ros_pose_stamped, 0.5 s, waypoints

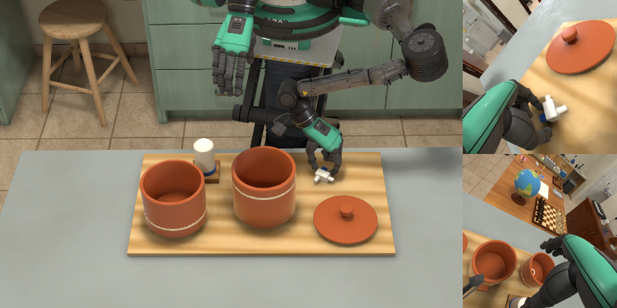R 497 22 364, 0 0 -100, 100 0 0, 96, tips 15 -12 123, 21 106 124, 4 106 125, -13 107 122, -28 104 102. L 401 196 30, 0 0 -100, -16 -99 0, 19, tips 15 -23 124, 15 -72 125, 6 -43 75, -10 -40 66, -22 -39 60. Base. Camera 1785 442 1398, -69 -24 -68, -29 95 -4
right_pose: {position: {x: 0.4966, y: 0.0220, z: 0.3636}, orientation: {x: -0.707, y: -0.707, z: 0.001, w: 0.001}}
right_gripper: {position: 0.0960}
right_thumb: {thumb_x: 0.0149, thumb_y: -0.0120, thumb_z: 0.1231}
right_index: {index_x: 0.0211, index_y: 0.1056, index_z: 0.1242}
right_middle: {middle_x: 0.0039, middle_y: 0.1063, middle_z: 0.1253}
right_ring: {ring_x: -0.0126, ring_y: 0.1067, ring_z: 0.1216}
right_little: {little_x: -0.0282, little_y: 0.1043, little_z: 0.1022}
left_pose: {position: {x: 0.4010, y: 0.1956, z: 0.0302}, orientation: {x: -0.997, y: 0.083, z: -0.002, w: 0.001}}
left_gripper: {position: 0.0192}
left_thumb: {thumb_x: 0.0153, thumb_y: -0.0233, thumb_z: 0.1244}
left_index: {index_x: 0.0155, index_y: -0.0716, index_z: 0.1252}
left_middle: {middle_x: 0.0060, middle_y: -0.0434, middle_z: 0.0745}
left_ring: {ring_x: -0.0101, ring_y: -0.0402, ring_z: 0.0657}
left_little: {little_x: -0.0217, little_y: -0.0392, little_z: 0.0599}
base: {forward: 0.0000, left: 0.0000, turn_left: 0.000}

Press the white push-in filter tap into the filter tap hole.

right_pose: {position: {x: 0.4967, y: 0.0220, z: 0.3641}, orientation: {x: -0.707, y: -0.707, z: 0.000, w: 0.000}}
left_pose: {position: {x: 0.4012, y: 0.1956, z: 0.0289}, orientation: {x: -0.997, y: 0.083, z: -0.001, w: 0.001}}
left_gripper: {position: 0.0090}
left_thumb: {thumb_x: 0.0154, thumb_y: -0.0307, thumb_z: 0.1244}
left_index: {index_x: 0.0157, index_y: -0.0644, index_z: 0.1253}
left_middle: {middle_x: 0.0060, middle_y: -0.0434, middle_z: 0.0747}
left_ring: {ring_x: -0.0102, ring_y: -0.0402, ring_z: 0.0656}
left_little: {little_x: -0.0208, little_y: -0.0394, little_z: 0.0594}
base: {forward: 0.0000, left: 0.0001, turn_left: 0.000}
